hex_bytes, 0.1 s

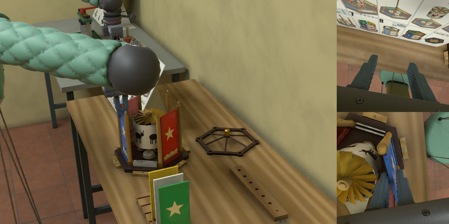R -186 730 1547, 0 100 0, -94 0 -34, 13. L -236 648 1925, 0 100 0, 33 0 -94, 50. Base. Camera 920, -2 43 90, 100 4 0

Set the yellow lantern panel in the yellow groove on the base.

80D8007168007FF7E4E248008008008008008008AE800800800
